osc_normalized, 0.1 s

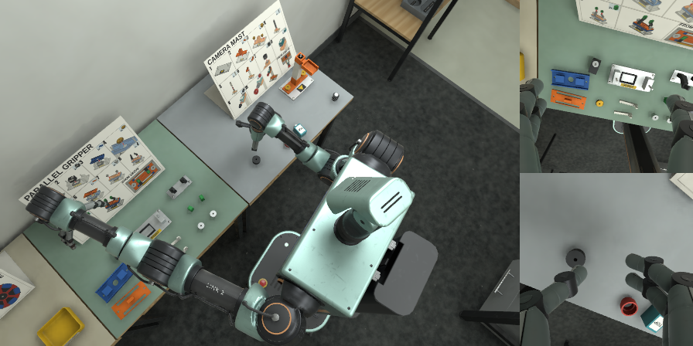R 464 -280 114, 10 -6 -99, 39 -91 9, 41, tips 0 -30 146, 12 28 147, -12 29 147. L 695 319 306, 0 0 -100, 0 -100 0, 126, tips 0 75 145, 12 -74 147, -12 -74 147. Base. Camera 156 247 1434, 16 -30 -94, -84 -54 3

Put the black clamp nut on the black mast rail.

[-0.051, 0.072, -0.071, 0.024, 0.043, -0.008, 0.35, 0.000, 0.000, 0.000, 0.000, 0.000, 0.000, 0.000, 0.000, 0.000, 0.000, 0.002, -0.001, 0.000, 0.000, 0.000, -1.00, 0.000, 0.000, 0.000, 0.000, 0.000, 0.000, 0.000, 0.000, 0.000, 0.000, 0.000, 0.000]
